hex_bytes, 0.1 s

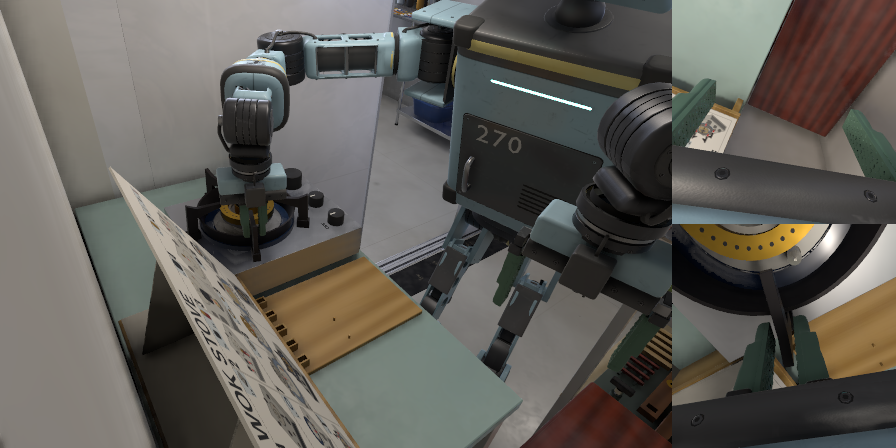R -115 478 621, 0 100 0, 96 0 30, 18. L 258 327 295, 0 100 0, 75 0 -66, 110. Base. Camera 1426, 4 59 81, 100 -8 0

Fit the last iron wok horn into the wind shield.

8017FF74F800800800D6C800800800800800800000800800800
